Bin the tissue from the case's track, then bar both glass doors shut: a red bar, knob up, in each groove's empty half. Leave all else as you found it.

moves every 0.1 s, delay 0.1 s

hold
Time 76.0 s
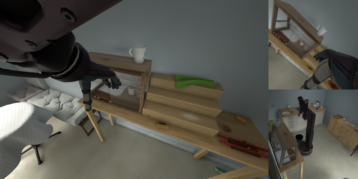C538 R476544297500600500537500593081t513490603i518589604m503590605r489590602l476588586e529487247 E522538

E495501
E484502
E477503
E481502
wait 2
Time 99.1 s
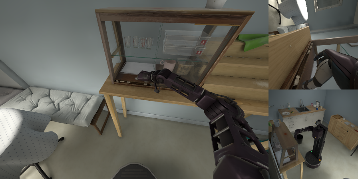C545 R513601371498576565403483518048t512498604i512580605m505537562r491534556l482533550e583576294 E500545

R511507501498500493500t501511487
R511507501498500493500t500510490i501492493
R510506501498500493500t500509495i501492498
R509506500498500494500t500506498i500499499
R506503500498500496500t501508498i501493498m500500499r500500499l500500499
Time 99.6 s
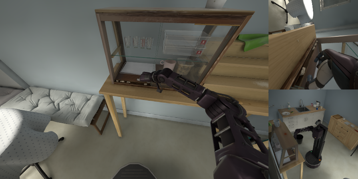C545 R519604372507577563402494518025t513513591i514564592m505537562r491534556l482533550e584575294 E500545

R503502500499500498500t501515495i502485494m500500497r500500497l500500498
Rt502522491i504477488l501500498
Rt502521491i504481490m500500497l501500498
Rt499489504i497511506m500500503r500500502l500500501
Ri497514507r500500502
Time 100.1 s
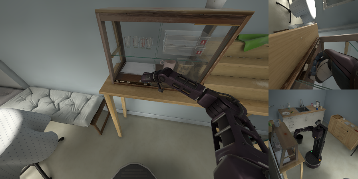C545 R521606373510578562402498518000t515534584i518545583m505537559r492534553l482533548e583574294 E500545

Ri497514506
R498499498i499506502r500500501l500500501
Rt499494501
Rt499495501
hold
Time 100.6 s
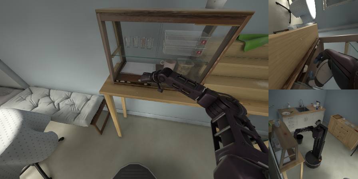C545 R520605372509578562402498518016t514519590i514560591m505537563r492534555l482533550e584574294 E500545

hold
hold
R503504500t499498500
R506509501
R506512501
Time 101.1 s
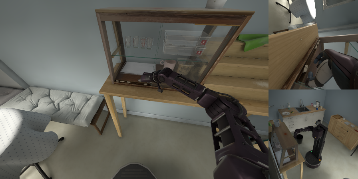C545 R520606372509578562402497518018t514518591i514560592m505537563r492534555l482533550e584574294 E500545

R505513501t498496500
R504511501
R503508502
R503506502t499494501
Rt499493501
